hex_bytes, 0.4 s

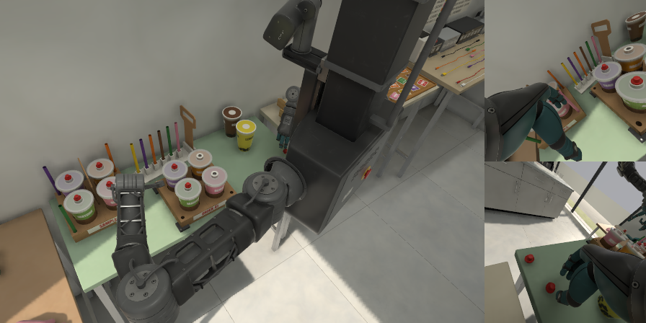R 260 1087 1111, 0 100 0, -37 0 -93, 30, tips 15 24 124, 24 69 125, 6 69 125, -10 40 66. L -296 929 657, 0 100 0, 48 0 -88, 89, tips 14 5 124, 24 -98 126, 6 -99 125, -10 -40 66. Base. Camera 1151, 4 74 67, 100 -6 0

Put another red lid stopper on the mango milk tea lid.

83580F878800800800BEE7FE8368008007CC8007F67D1805800800800800800800800800800135800800800800800800800800800800800800800800800
